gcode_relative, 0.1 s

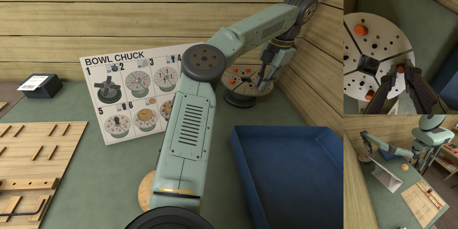R 747 -376 980, 0 0 -100, -93 -36 0, 15. Base. Head -2 45. Camera 237 -3 1329, 71 -2 -71, -3 -100 0

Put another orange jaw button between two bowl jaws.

G91 G1 X0.4 Y0.0 Z-0.3 A0.0 B0.0 C0.0 S25.4
